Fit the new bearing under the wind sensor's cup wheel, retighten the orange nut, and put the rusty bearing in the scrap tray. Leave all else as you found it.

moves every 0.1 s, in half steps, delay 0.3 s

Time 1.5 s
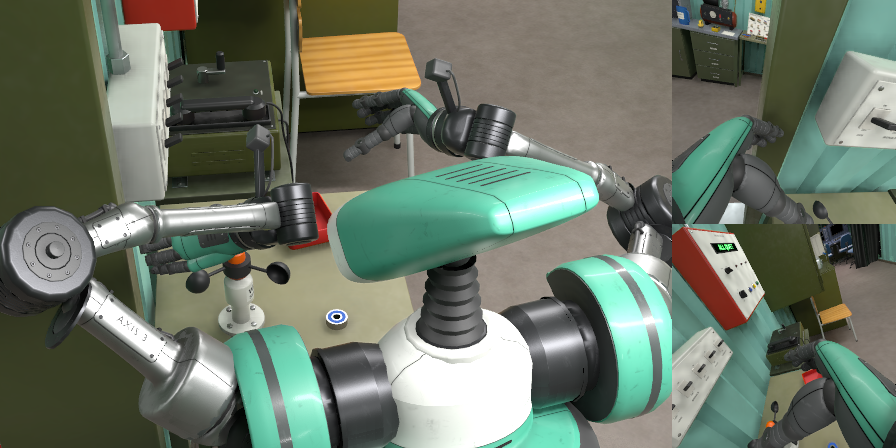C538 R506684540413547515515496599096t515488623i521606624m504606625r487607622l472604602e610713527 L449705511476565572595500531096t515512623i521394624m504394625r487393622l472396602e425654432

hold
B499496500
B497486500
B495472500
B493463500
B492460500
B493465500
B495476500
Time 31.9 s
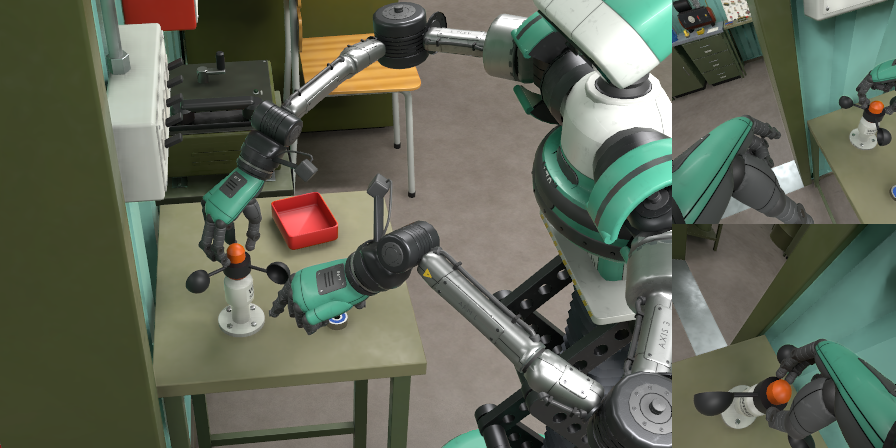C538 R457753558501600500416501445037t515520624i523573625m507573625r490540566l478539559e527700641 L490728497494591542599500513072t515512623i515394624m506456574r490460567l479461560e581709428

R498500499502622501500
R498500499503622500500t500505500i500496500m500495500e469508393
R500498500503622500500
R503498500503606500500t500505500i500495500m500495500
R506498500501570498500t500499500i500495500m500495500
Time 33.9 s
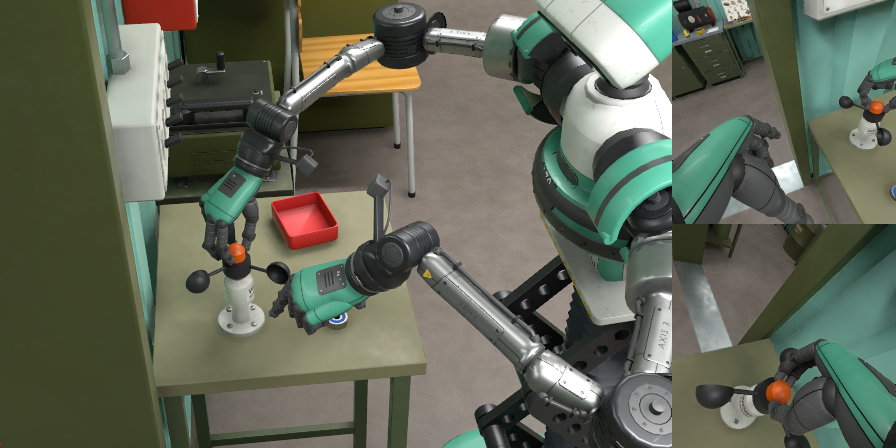C538 R456753558500600501433501425022t516528624i524565625m506565625r490541557l479541552e527700641 L490728497494591542599500513072t515512623i515394624m506456574r490460567l479461560e581710428

R498500499498424499500t500499500i500501500m500501500r500499501
R500500500498460499500t500499500i500501500
R500500500498504499500t499498499i500502500m500502500
R502500501500554500500t499498499i500502500m500503500
R502500501502586501500t499494500i500505500m500506500r500500501l500499501
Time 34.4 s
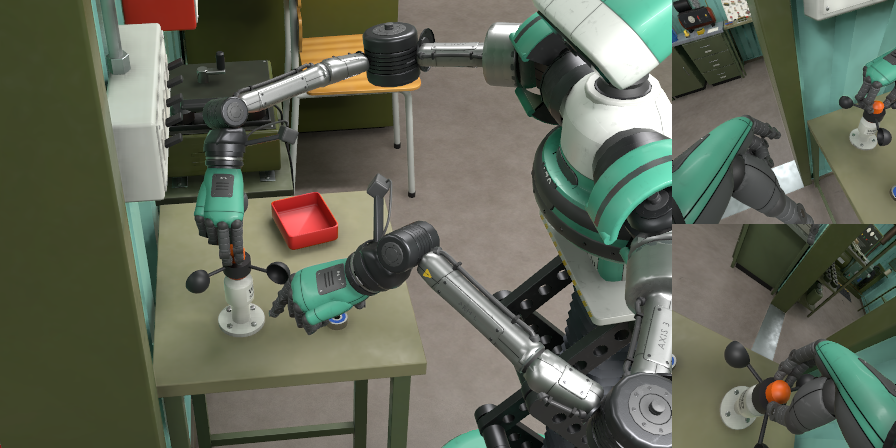C538 R456753558500600500499500400025t517526625i524567625m506566625r490541557l478541552e522704630 L490728497494591542599500513072t515512623i515394624m506456574r490460567l479461560e581710428

R503498500500598500500t499496500r500500503e524472558
R501498498499596502500l501498503
R501498498499596502500r500500502l501499505e510496519
R501500498500600500500r500500502
R500500500500604500500r500500502
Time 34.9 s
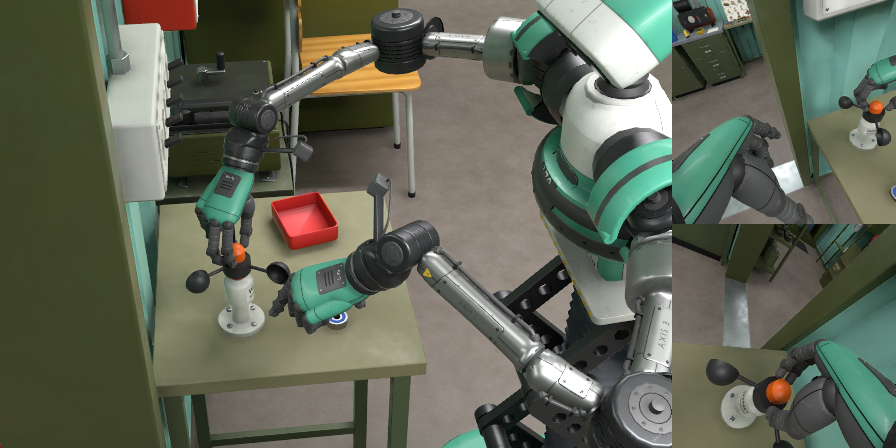C538 R456753559500600501440501420036t515521624i524572625m506572625r490540560l478539554e526700640 L490728497494591542599500513072t515512623i515394624m506456574r490460567l479461560e581709428

R498498499502610501500r500500502l500500502
R498498499502618501500r500500502
R498498499502622501500r500500502
R500498500503622500500t500501500i500499500m500498500r500500503
R502498501503622500500t500504500i500496500m500495500r500500502e471506387
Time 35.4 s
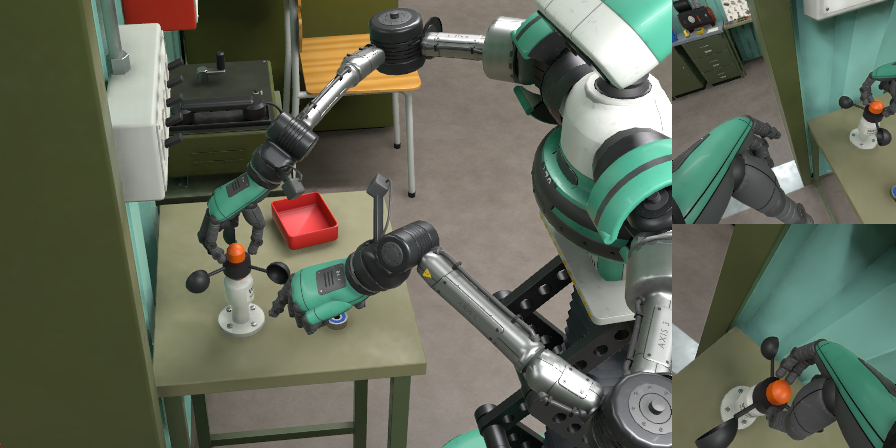C538 R456753558500600499400500498037t515521624i524572625m506573625r490540564l479539559e523702634 L490728497494591542599500513072t515512623i515394624m506456574r490460567l479461560e581710428

R503498500503618500500
R503498500503590500500t500504500i500496500m500495500
R503502500503550497500t500498500i500496500m500496500
R502500501501494498500i500496500
R502500501501446498500t500505499i499499500m500498499
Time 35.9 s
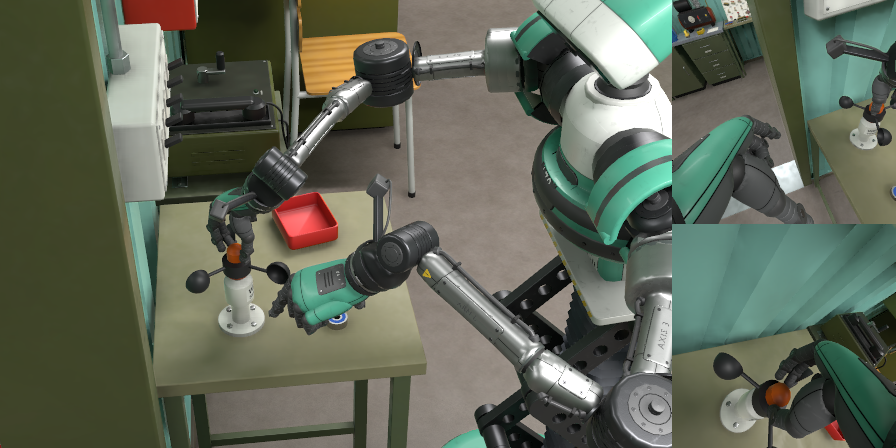C538 R456753558499600499437500578030t515524624i524569625m506568625r490540566l479539559e518703614 L490728497494591542599500513072t515512623i515394624m506456574r490460567l479461560e581710428

R503500503498410499500t502521495i498494498m500491496r500500498l500501498e509488590
R502500501500390497500t503534488i498487495m499485493r500500497l501500497
R502500501498382499500t503534486i498484494m499484492l501501497
R500500500498380499500t503536484i498483494m499482492r500500497l501501497e532492597
R499500502498380499500r500500497
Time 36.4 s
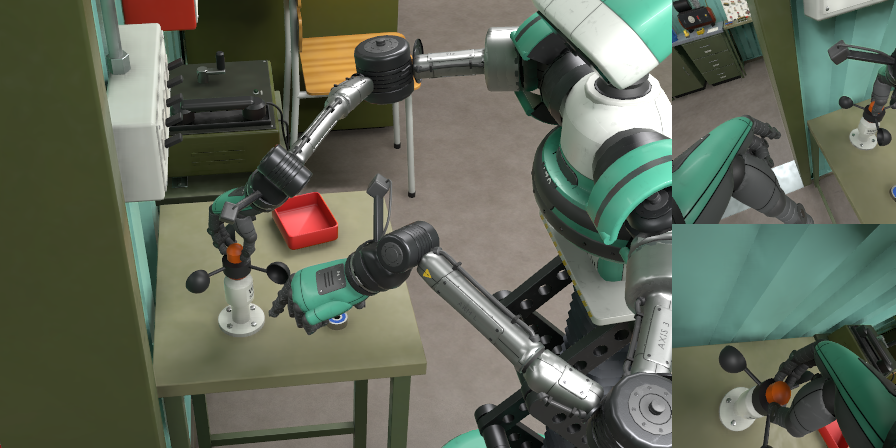C538 R456753558500600500417500556023t516527624i523565625m506565625r490540565l478539558e519703616 L490728497494591542599500513072t515512623i515394624m506456574r490460567l479461560e581710428

R499500502498382499500t502533486i498484495m500484493r500500497l500500498
R499500502497390500500t501530488i498486495m500485494r500500497l500500498e520492541
R499500502497400500500t500525490i498489496m500488495l500500498
R499500502498406499500t499520493i499491497m500490496r500501497l500501498
R499500502498406499500t499517495i499492498m500491497l500501498
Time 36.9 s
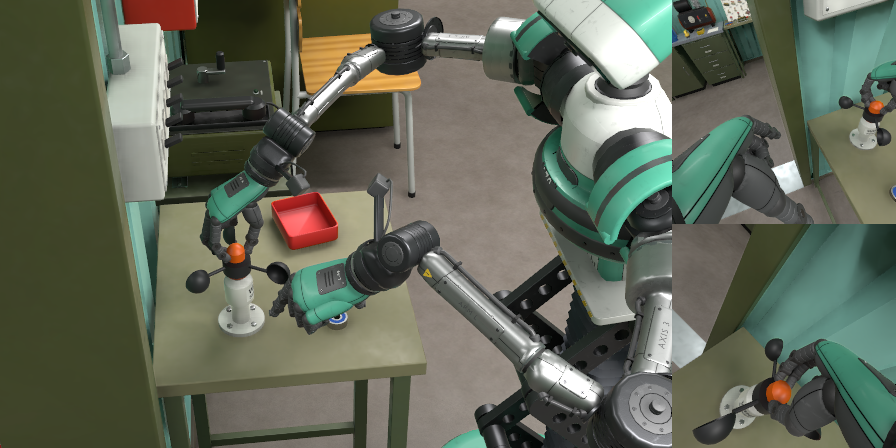C538 R456753558500600501413501450021t516528623i523565625m506565624r490540560l479540554e526701640 L490728497494591542599500513072t515512623i515394624m506456574r490460567l479461560e581710428

R499500502497404497500t499515496i499492498m500492497
R499500502497406497500t500507498i499497499m500496498r500500501l500499500
R498500499498412499500t500501500i499500500m500500499r500499501l500499501
R500500500498438499500t500499500i500501500m500501500
R501500498498470499500t499499500i500501500m500502501
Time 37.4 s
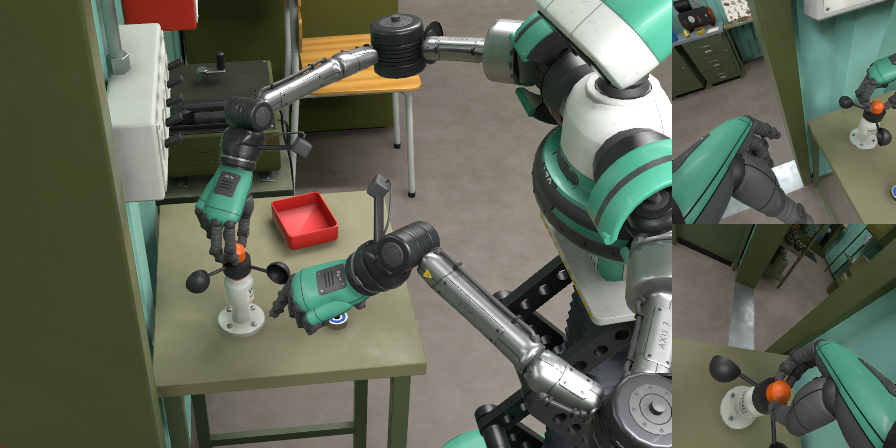C538 R456753558500600501469501405023t516528624i523566625m506565625r491541557l478541551e525703637 L490728497494591542599500513072t515512623i515394624m506456574r490460567l479461560e581710428

Rt499499500i500502500
Rt499497499i500503500m500504500
Rt499494500i500506500m500505500r500500502l500500502
Rt499495500i500504500r499501505l501499505
R500500500500502500500t499498500i500501500e499490504
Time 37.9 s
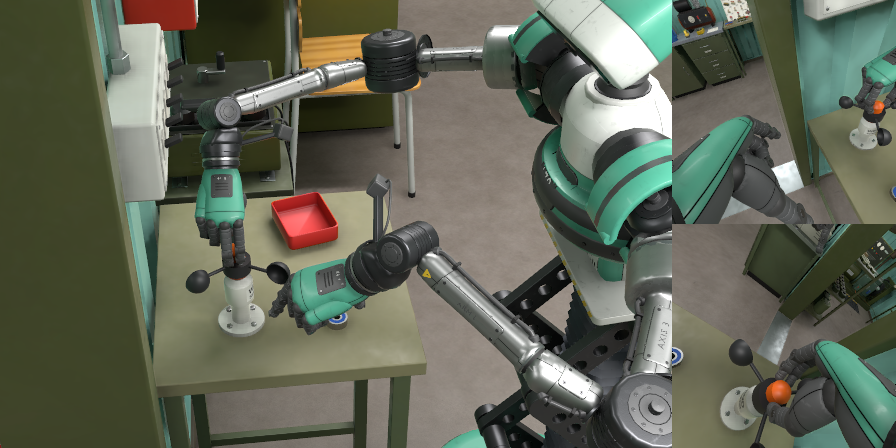C538 R456753558500600500504500400029t517525624i523569625m506568625r491540558l478540552e522705627 L490728497494591542599500513072t515512623i515394624m506456574r490460567l479461560e581710428

R500500500500510500500t499500500m501501500r500500504l500500503e502492513
R500498503500528500500i501500500r500499503l500500502
R500500503500560500500t500500501r500500502l500500502
R502500501502588501500r500500502
R503498500502598501500
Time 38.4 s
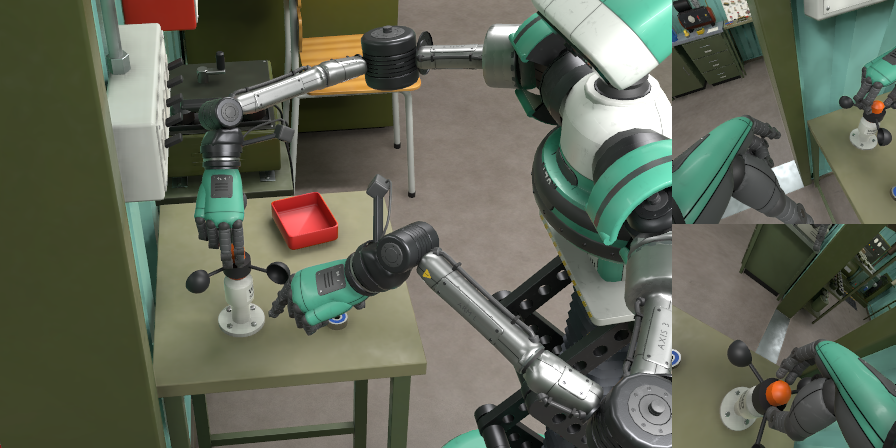C538 R456753558500600500499500400037t515521624i523572625m506572625r490541564l479539557e522704628 L490728497494591542599500513072t515512623i515394624m506456574r490460567l479461560e581710428

R503496497500596500500
R501498498499594502500
R500500497499598502500
R500500500500602500500
R498498499500608500500
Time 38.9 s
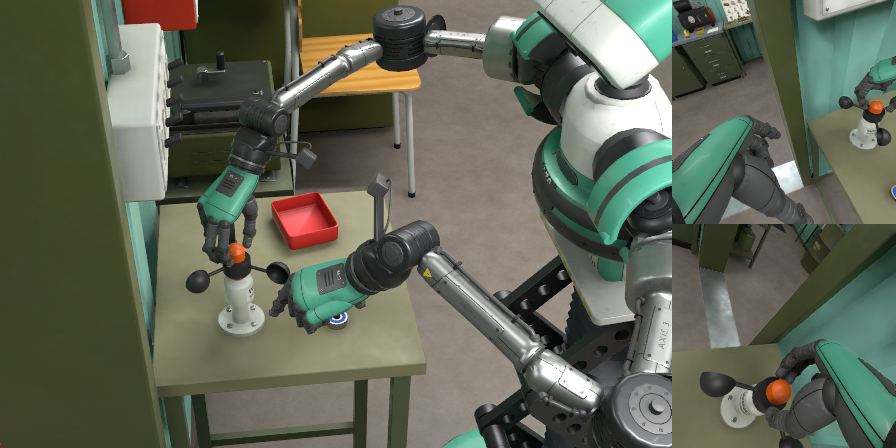C538 R457753558500600501427501432037t515521625i524573625m507573625r490540566l479539559e527700641 L490728497494591542599500513072t515512623i515394624m506456574r490460567l479461560e581710428

R499498502502616501500
R498498499502620501500e466502414
R500500500503622500500t500503500i500499501m500498500
R500498500503622500500t500506500i500496501m500495500
R503500500503618500500e480510384
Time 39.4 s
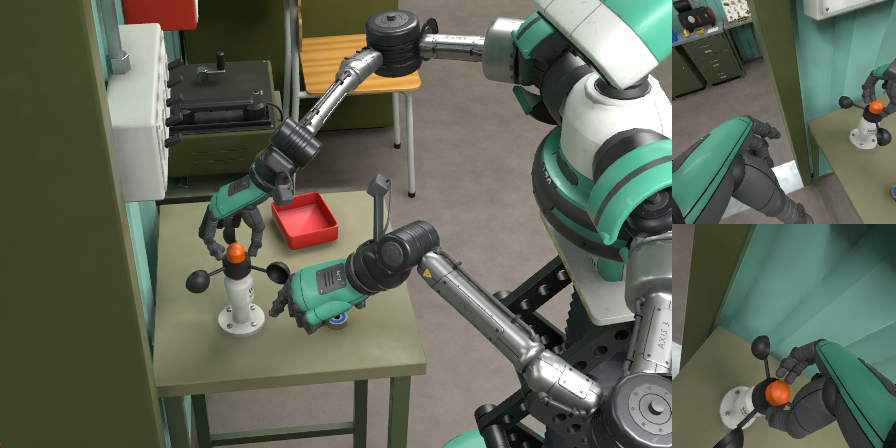C538 R456753558500600499400500509037t515521625i524573625m507573625r490540566l479539559e523700634 L490728497494591542599500513072t515512623i515394624m506456574r490460567l479461560e581710428

R503500500503588500500t500505500i500493500m500495500
R503500500501550498500t500503499i499497499m500499500
R502500501501494498500t501515496i499493498m499495498r500500498l500500499
R502500501501448498500t503527491i498488496m499489495r500500497l501500497
R500500503501410498500t504533487i498484495m499485494r500500497
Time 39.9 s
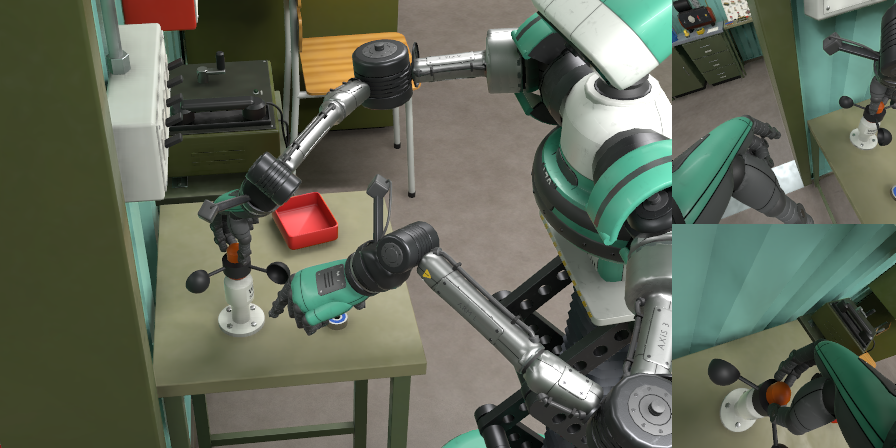C538 R456753558499600500445500583026t515525625i524567626m507567625r490540566l479539559e518702610 L490728497494591542599500513072t515512623i515394624m506456574r490460567l479461560e581710428

R499500504500390497500t504533486i498484494m500486494r500500497l501501497e518486604
R499500504498380499500t503531487i498485495r500500497
R499500502498378499500t502528488i498487495m500489495r500500497l500500498
R499500502498380499500t501525490i498489496m500490496r500500497l500500498e534494583
R499500502498382499500t500521493i498491497m500492497l500500498
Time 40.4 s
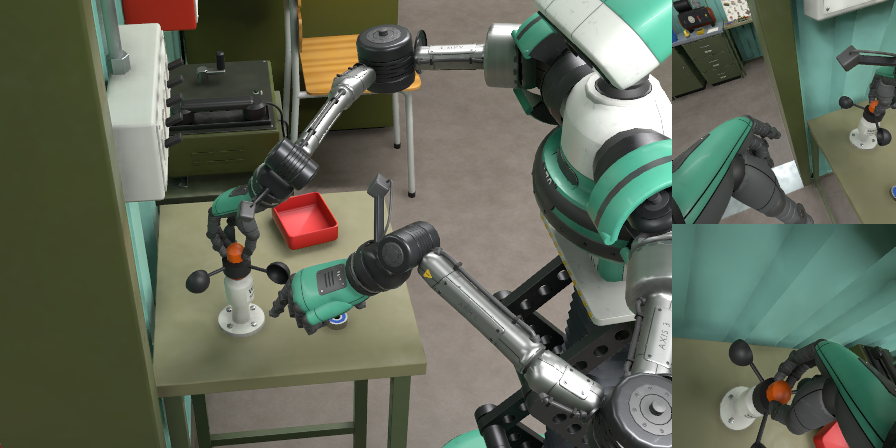C538 R457753558500600500404500528021t516529624i524565625m506565624r490540562l479540555e521700627 L491728497494591542599500513072t515512623i515394624m506456574r490460567l479461560e581710428

R499500502498390499500t500519494i499492498m500493498r500501497l500501498e520488541
R499500502497400500500t500518495l500501498
R499500502497406500500
R497500500498406499500t500517494m500493497r499501499l500501499
R498500499498406499500t500516495
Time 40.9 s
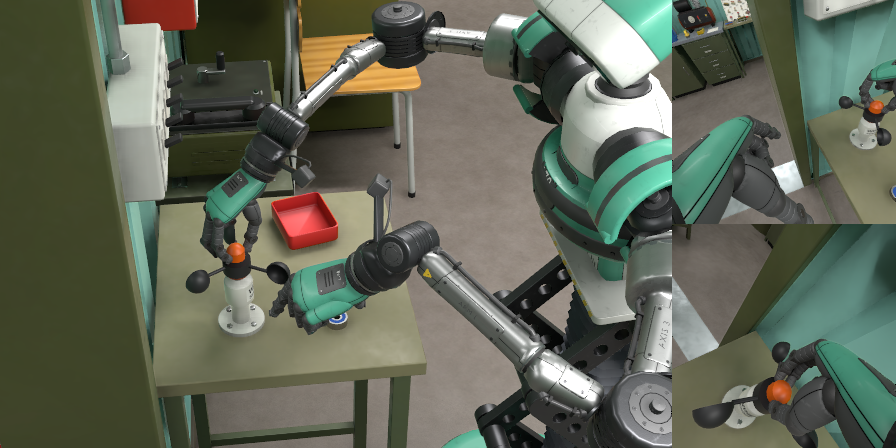C538 R457753558500600501418501443022t516529624i524565625m506565624r490541558l479541552e526699640 L490728497494591542599500513072t515512623i515394624m506456574r490460567l479461560e581709428

R498500499498408499500t500508498i499496499m500497499r500501500
R498500499498412499500t500501500i500501500m500500501r501499500l500499500
R498500499498440499500t500499500i500501500m500501500
R500500500498480499500t499499500i500502500m500502500
R500500500500530500500t499499500i500502500m500503500e510494528
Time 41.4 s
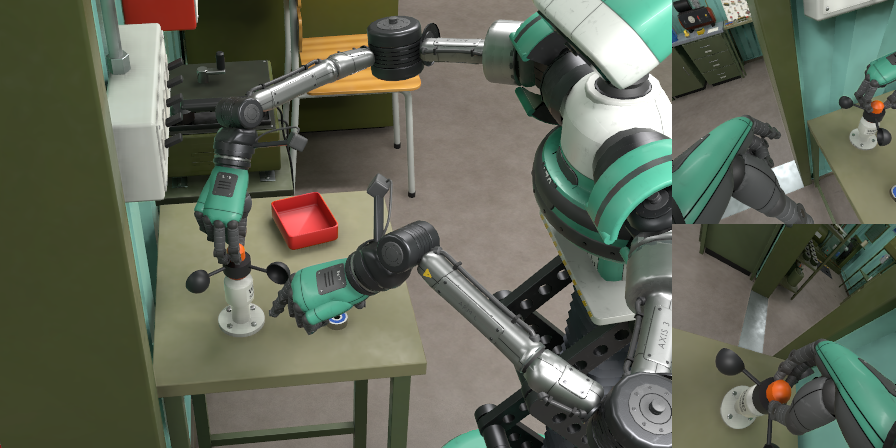C538 R456753558500600501489501401023t516528624i524566625m506566625r490542557l478542551e523704631 L490728497494591542599500513072t515512623i515394624m506456574r490460567l479461560e581710428

R502500501500572500500t499498500i500503500m500504500
R502498501500596500500t499494500i500504500m500504500r499500503l501499503e525472565
R503500500499598502500m500504500r500499504
R501498498499594502500t499497500r500500507l501499506
R503500497500596500500t500499500r500500505e505510507
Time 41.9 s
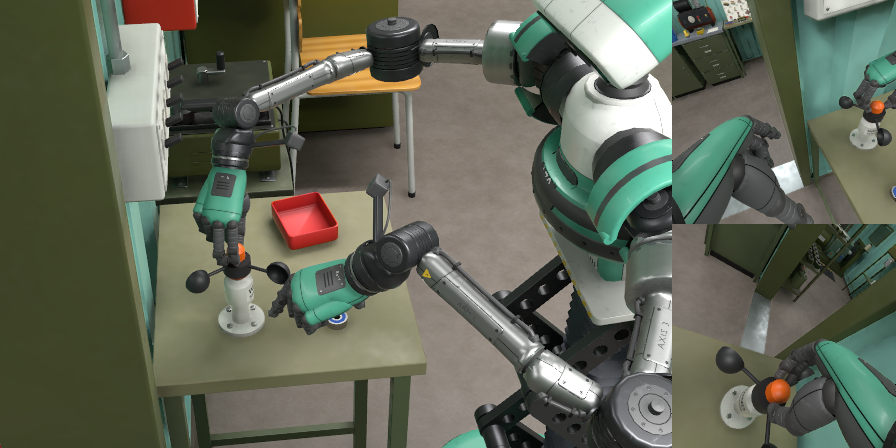C538 R456753559500600501469501405030t516525624i524569625m506570625r491541557l478541551e524703634 L490728497494591542599500513072t515512623i515394624m506456574r490460567l479461560e581709428

R501498498500602500500i499501500
R500500500500608500500r499500502l500500502
R497496500502614501500l500500502
R498498499502620501500
R498498499502622501500r500500501
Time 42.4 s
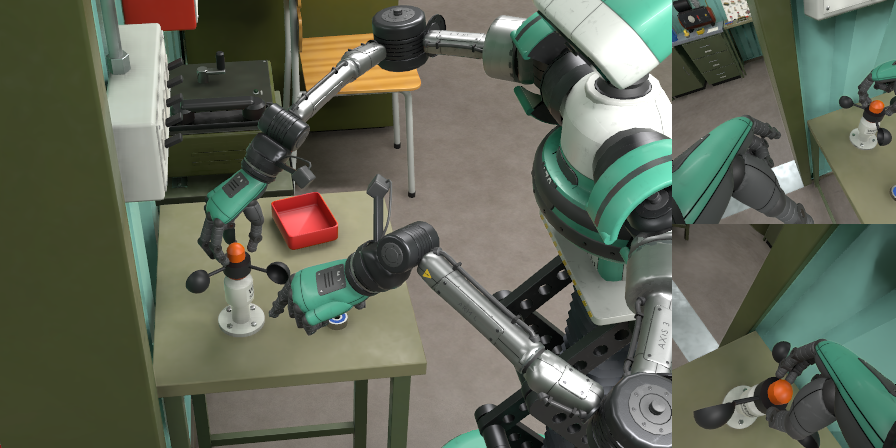C538 R457753558500600500408500460037t515521624i524572625m506573625r490540564l479539558e526701640 L490728497494591542599500513072t515512623i515394624m506456574r490460567l479461560e581710428

R500500500503624500500t500505500i500496500m500496500e469502393
R502500501503622500500
R503498500503606500500
R503500500503570497500t500499500i500496500m500496500
R503500500503522497500m500496501
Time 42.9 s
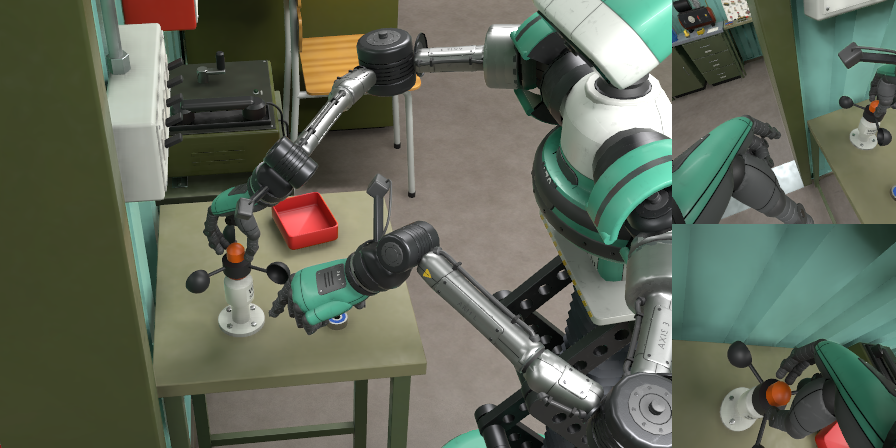C538 R456753558499600499418500557033t515523624i523571625m506571625r490540566l479539559e520703622 L490728497494591542599500513072t515512623i515394624m506456574r490460567l479461560e581710428

R502500501501468498500i500497500e501492530
R500500503500426500500t500505499i501500500m500500499
R500500503498398499500t501518496i499495498m500494497r500500498l500500498
R502500501498386499500t503531489i498487496m500487494r500500497e522490605
R502500501498380499500t504539482i498482493m499482492r500500497l501500497
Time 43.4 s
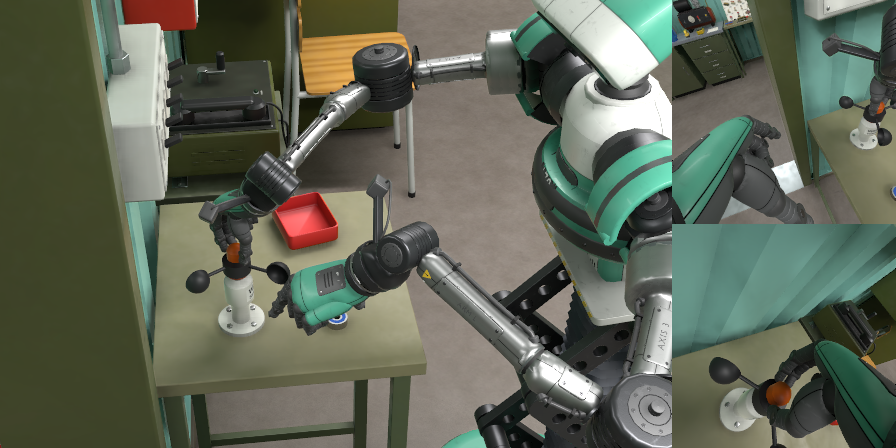C538 R456753558500600500434500575028t515523624i523566625m506566626r490540566l479539560e518703610 L490728497494591542599500513072t515512623i515394624m506456574r490460567l479461560e581710428

R500500503498380499500t503538483i498482494r500500497
R500500503498382499500m499482492r500500497l501501498e532494573
R499500502498388499500t502534485i497483494m500483493r500500497l500500498e525484554
R499500502498396499500t501530488i498485495m501485494r500500497l500500498
R499500502497402500500t501525491i498487496m501487495l500500498
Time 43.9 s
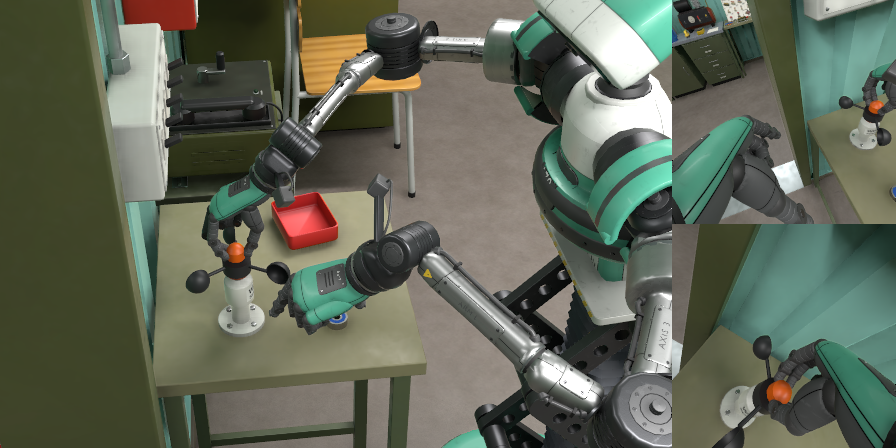C538 R457753558500600501401501487020t516529623i524565624m505565624r490540562l479539556e523702634 L490728497494591542599500513072t515512623i515394624m506456574r490460567l479461560e581710428

R499500502498406499500t500521493i498490497m500490496r500501497l500501498
R497500500498408499500t499518494i498491498m500491497l500501498
R497500500498408499500t499513496i499494498m500494498
R497500500498410499500t500504499i500498499m500498499r500499501l500499501
R498500499498420499500t500499500i501500500m500501500l500499501
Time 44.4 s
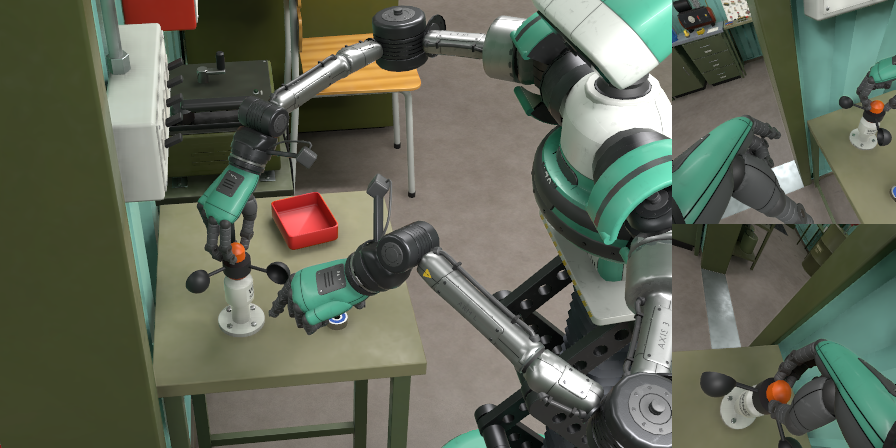C538 R456753558500600501446501416021t516529624i523565625m506565624r490540558l478540553e526701640 L490728497494591542599500513072t515512623i515394624m506456574r490460567l479461560e581710428

R500500500498450499500i500501500m500501500
Rt499499500i500502500m500502500
Rt499499500i500502500m500503500
Rt498494500i500506500m500507500r500500502l501500502
Rr500500503l501500504
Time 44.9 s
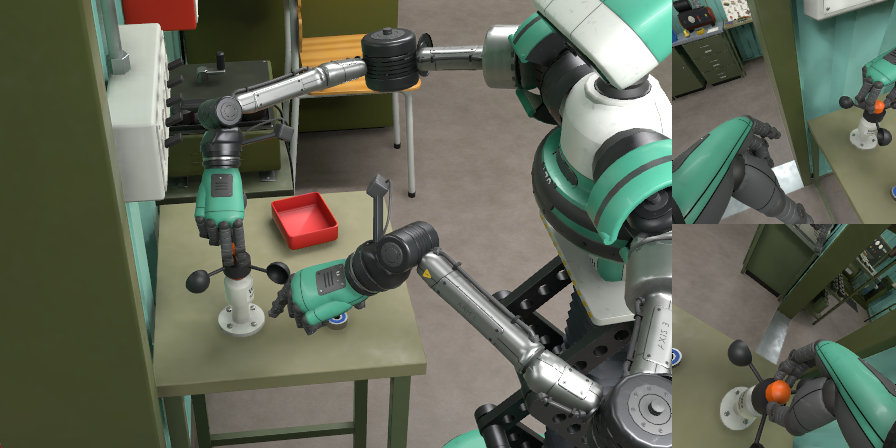C538 R456753558500600500504500400025t518526624i524567625m506566625r490540559l478540553e522705628 L490728497494591542599500513072t515512623i515394624m506456574r490460567l479461560e581710428

Ri500503500m500503500
R500498500500506500500t499499500r500500502l500500504e499490507
R500498500500514500500m500500501r500500502l500500502e504492514
R502498501500540500500r500500502l500500502
R503500500500574500500r500500502
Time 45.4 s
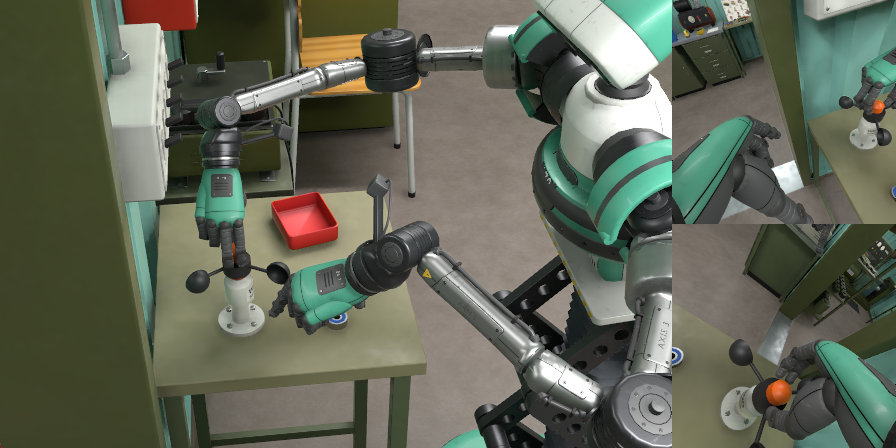C538 R456753558500600500504500400037t516521624i524572625m506573625r490540562l479540557e522705627 L490728497494591542599500513072t515512623i515394624m506456574r490460567l479461560e581710428

R502502501502596501500r500500502
R500498500500598500500i500501501e519472548
R501498498500594500500r500501501e510484525
R501498498500596500500r500501501e506504511
R501498498499602502500
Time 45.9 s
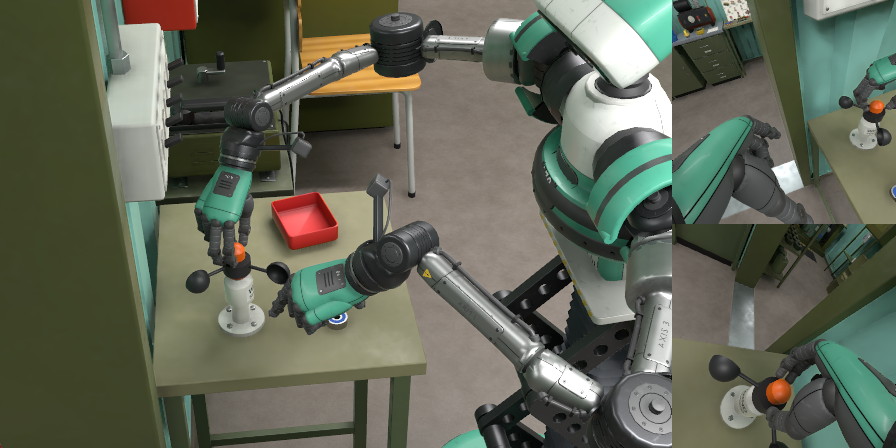C538 R456753559500600501453501412037t515521624i524572625m506573626r490539565l479540559e525703637 L490728497494591542599500513072t515512623i515394624m506456574r490460567l479461560e581709428

R500500500502608501500
R500500500502614501500
R498498499502620501500
R498500499502622501500
R500498500503622500500t500504501i500493500m500495500e469504393
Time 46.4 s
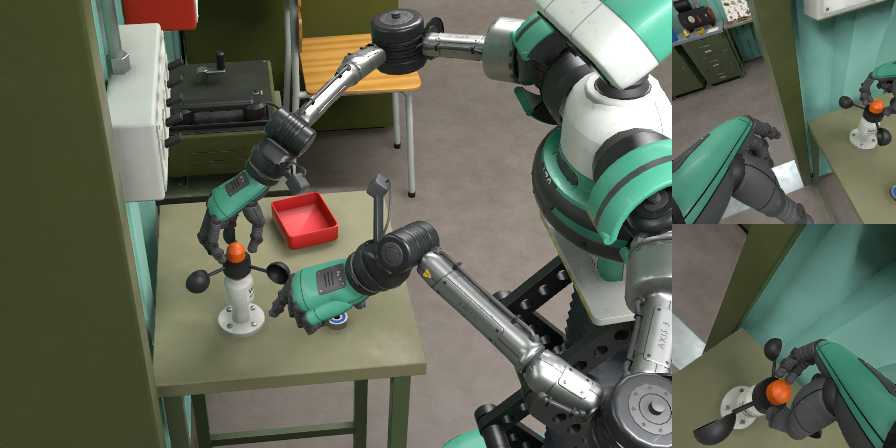C538 R457753558500600500401500488037t515521624i524573626m506573626r490540566l479540559e524702636 L490728497494591542599500513072t515512623i515394624m506456574r490460567l479461560e581710428

R502500501503622500500
R503498500503606500500t500505500i500493500m500494500
R504500498503570497500t500502500i499498500m500498500
R503500500503522497500t501511497i499494498m500495498r500500499
R502500501501468498500t502522494i498489497m500490496r500500497l500500498
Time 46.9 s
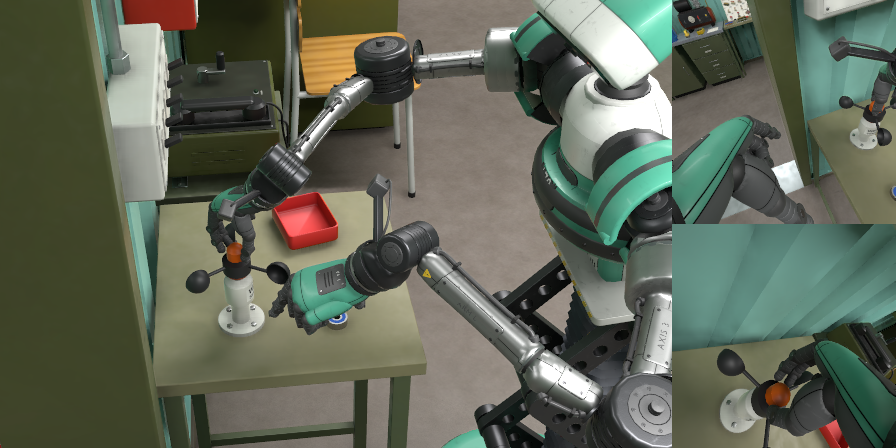C538 R456753558499600499431500572030t515523625i524567626m506569626r490540566l479540559e519704617 L490728497494591542599500513072t515512623i515394624m506456574r490460567l479461560e581710428

R502500504498426499500t503529490i498485495m500486494e506490575
R502500504498398499500t502529489i498485495r500500497l501500497
R500500503498386499500t502527490r500500497
R500500503500380500500t501524492i498488496m499490496r500500497l501501498e529490603
R500500503498380499500t501521493i498489497m499491497r500500497l500500498
